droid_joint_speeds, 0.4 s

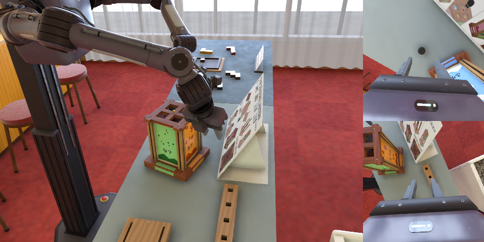R joints 102 33 -129 55 -44 45 -126, 669 -251 1134, 13 43 -89, 96 -28 0, 36. L joints 79 40 -112 91 -60 -13 -5, 472 210 950, 6 4 -100, 58 -82 0, 60. Torso joints 929. Base. Camera 828 -1044 1694, -25 80 -54, 96 27 -6

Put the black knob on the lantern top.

[0.00, 0.00, 0.00, 0.00, 0.00, 0.00, 0.00, 0.67, -0.34, -0.13, 0.02, -0.48, 0.24, 0.15, 0.07, 0.45, 0.000, 0.000, 0.000, 0.000]
